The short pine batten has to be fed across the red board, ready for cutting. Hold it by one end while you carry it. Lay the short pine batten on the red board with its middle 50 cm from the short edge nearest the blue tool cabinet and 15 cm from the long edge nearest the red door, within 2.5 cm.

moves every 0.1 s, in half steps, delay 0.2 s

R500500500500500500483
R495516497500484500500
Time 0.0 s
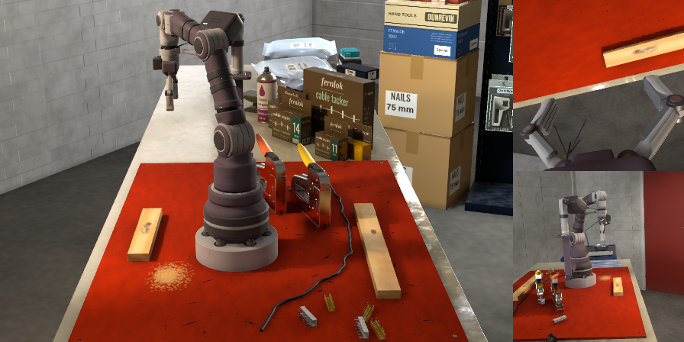C520 R453632705500600500500500400092e478591665

R486542493500460500500
R479568489500438500500
R473582486500422500500
R471588486500416500500
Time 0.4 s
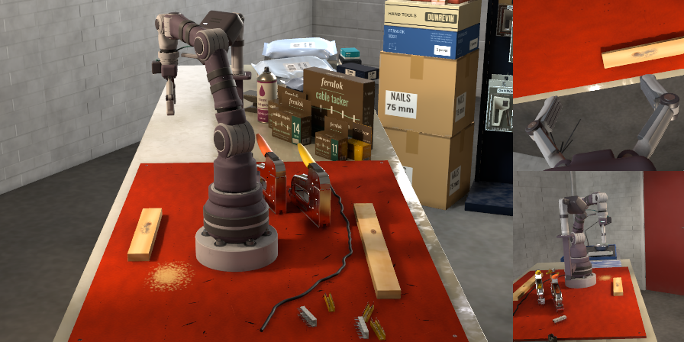C520 R452635705500600500511500401083e478591665

R471590483500414500500
R471590483499414502500
R471590483499416502500
R470590485499416502500
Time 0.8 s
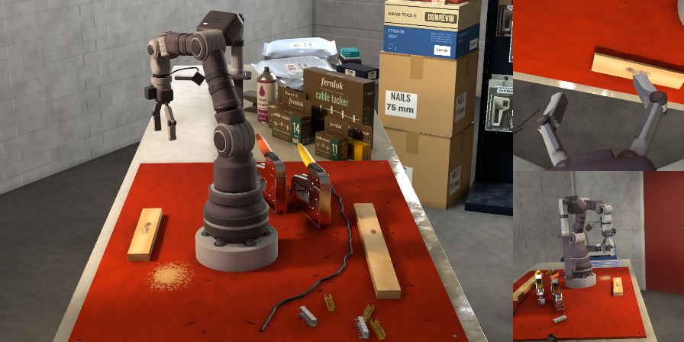C520 R447649703501600500552500415075e476591666

R471590486500416500500
R473590486500414500500
R474590485502414501500
R478590487502416501500
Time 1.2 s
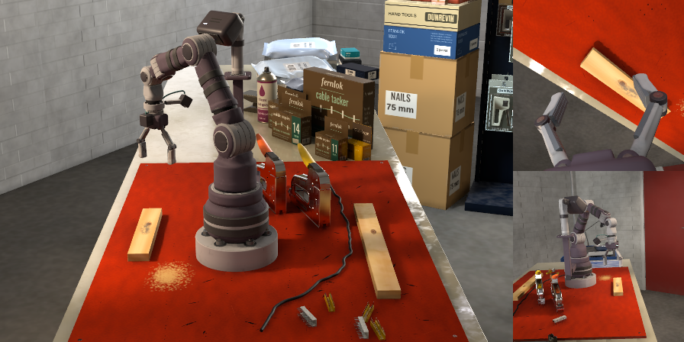C520 R443663700500600500584499446075e471594668

R480586490502420501500
R486568493500438500500
R491542495500460500500
hold
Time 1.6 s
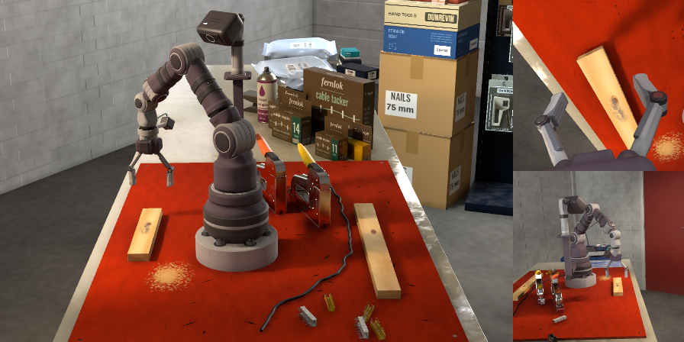C520 R439677698500600500599500488075e465599671

hold
hold
hold
R502518501
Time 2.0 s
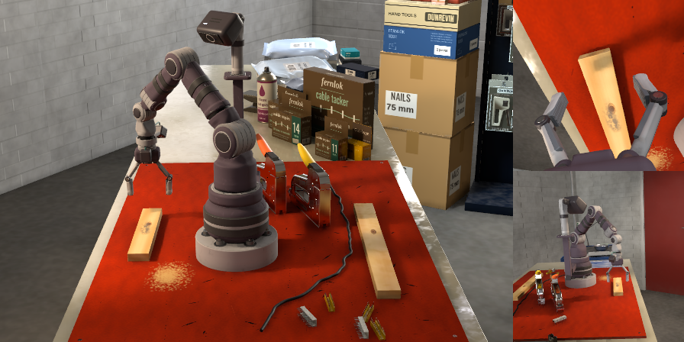C520 R438681698500600500600500500075e462602672

R502536501
R502554501
R502560501
R502556501
R500544500
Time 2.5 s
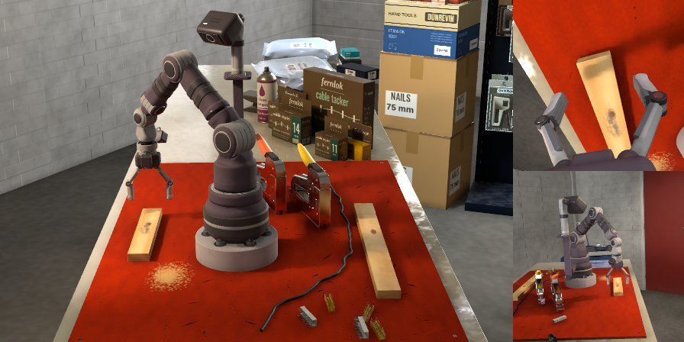C520 R438685698500600500600500500075e461604673

R500528500
hold
hold
R500502500500500500460
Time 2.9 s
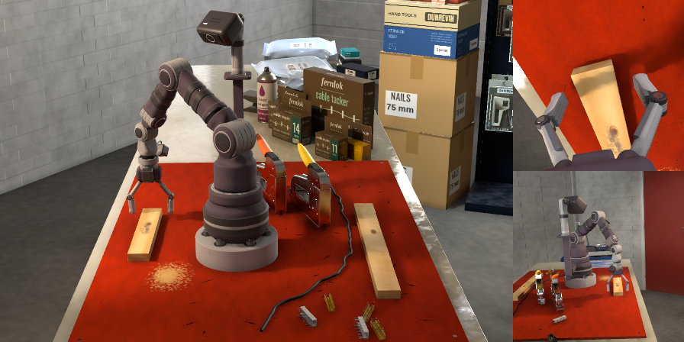C520 R439692698500600500600500500075e458608675

R500500500500500500460
R500500500500500500460
R500500500500500500460
R500500500500500500460
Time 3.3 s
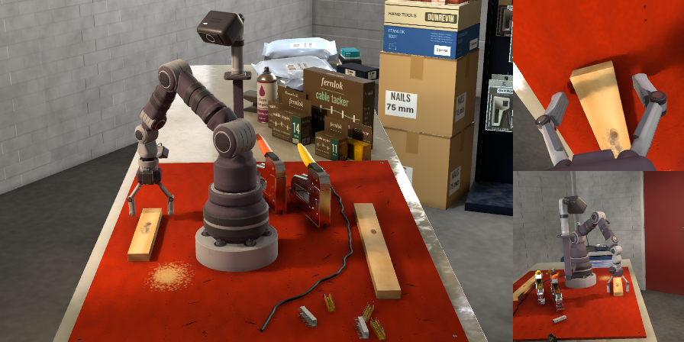C520 R439693698500600500600500500072e458609675

R500500500500500500460
R500500500500500500460
R500500500500500500490
R500500500500500500490
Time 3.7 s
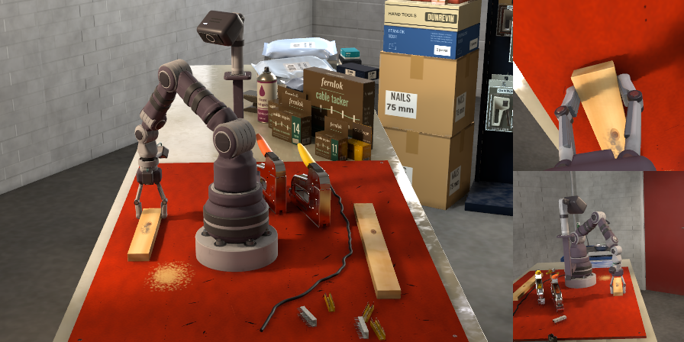C520 R439693698500600500600500500044e458609675

R500500500500500500490
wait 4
R500482500
R500462500
R500440500
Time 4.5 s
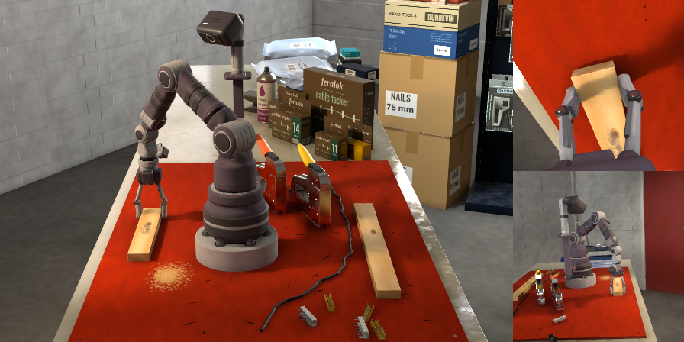C520 R439693698500600500600500500043e458609675

R500430500
R500446500
R500468500
hold
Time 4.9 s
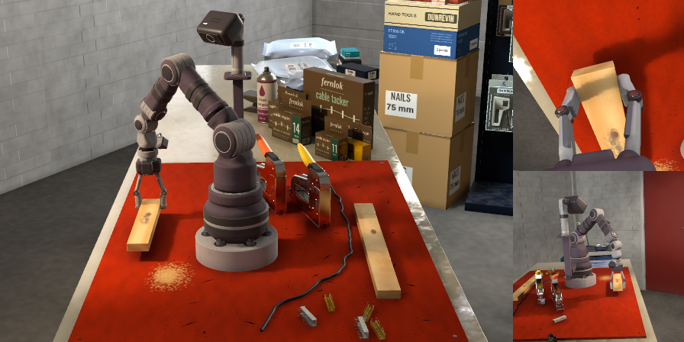C520 R438686698500600500600500500043e460604673

hold
R500498500
hold
R504498502
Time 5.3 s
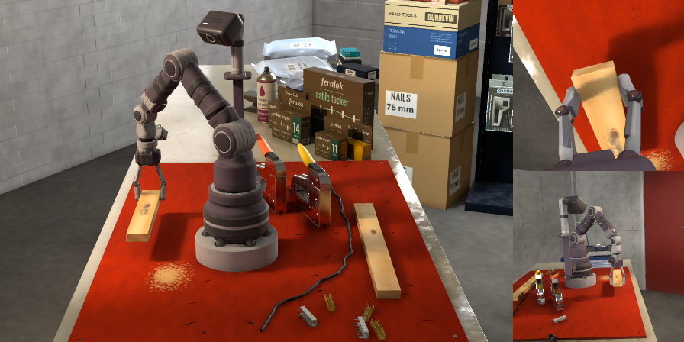C520 R438682698500600500600500500043e462602672

R519500512
R539500524
R561500540
R575504547e531498527
R579518549
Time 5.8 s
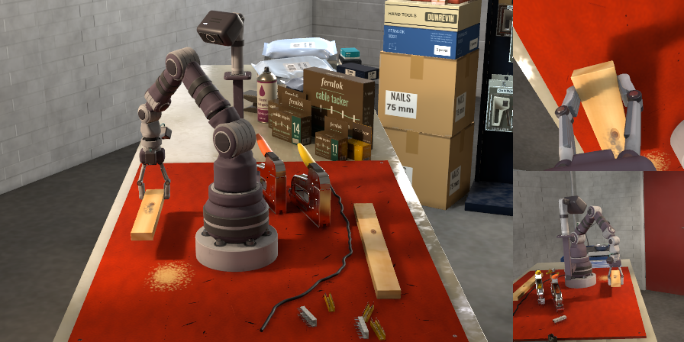C520 R442682700500600500600500500043e462602672

R571534545
R553548533
R534554522
R519548512
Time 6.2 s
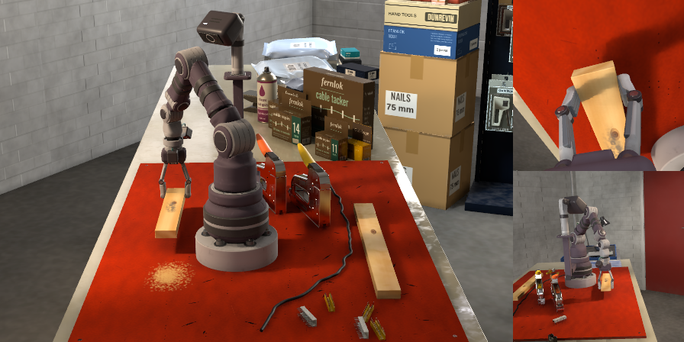C520 R453685708500600500600500500043e466602677

R509538505
hold
R500512500
hold
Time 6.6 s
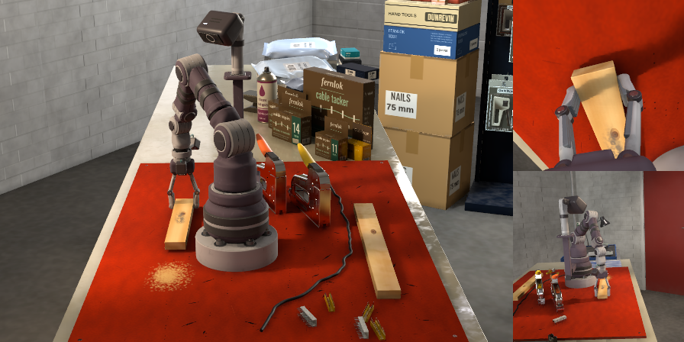C520 R456692710500600500600500500043e466607681

hold
hold
R500500500
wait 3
R500500500500500500519
hold
hold
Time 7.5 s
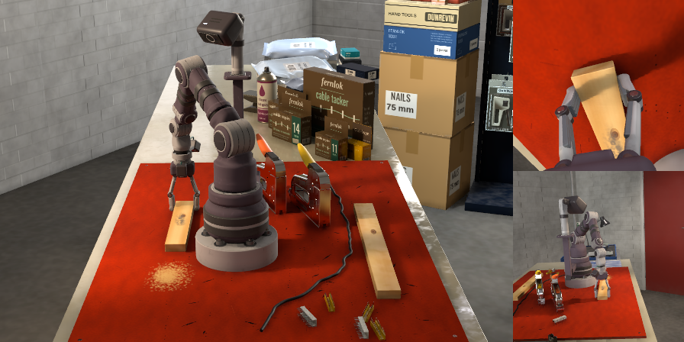C520 R456693710500600500600500500043e466608682

hold
hold
hold
R500498500500500500530
